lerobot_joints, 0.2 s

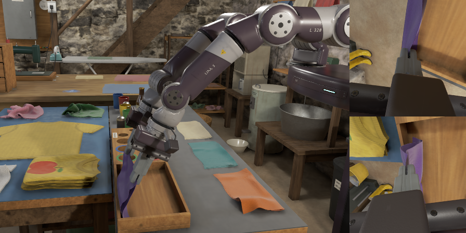R joints -12 80 4 48 -13 24 113, 686 -72 114, 42 0 -91, -91 -1 -42, 2. L joints -9 80 -1 57 -11 20 -72, 684 109 116, 42 0 -91, -91 0 -42, 2. Torso joints 840. Base. Camera 749 837 486, -20 -94 -28, -98 20 3
{"right_j1.pos": -12.4, "right_j2.pos": 79.6, "right_j3.pos": 4.3, "right_j4.pos": 48.3, "right_j5.pos": -12.9, "right_j6.pos": 23.8, "right_j7.pos": 112.6, "right_grip.pos": 2, "left_j1.pos": -8.6, "left_j2.pos": 79.7, "left_j3.pos": -1.1, "left_j4.pos": 56.9, "left_j5.pos": -10.6, "left_j6.pos": 19.9, "left_j7.pos": -72.3, "left_grip.pos": 2, "t1.pos": 840.3, "forward.pos": 0.0, "left.pos": 0.0, "turn_left.pos": 0.0}

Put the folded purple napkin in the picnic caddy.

{"right_j1.pos": -12.7, "right_j2.pos": 78.5, "right_j3.pos": 6.1, "right_j4.pos": 50.7, "right_j5.pos": -13.6, "right_j6.pos": 22.3, "right_j7.pos": 113.7, "right_grip.pos": 1, "left_j1.pos": -9.0, "left_j2.pos": 78.8, "left_j3.pos": 0.6, "left_j4.pos": 59.3, "left_j5.pos": -12.3, "left_j6.pos": 18.0, "left_j7.pos": -70.3, "left_grip.pos": 1, "t1.pos": 840.3, "forward.pos": 0.0, "left.pos": 0.1, "turn_left.pos": 0.0}
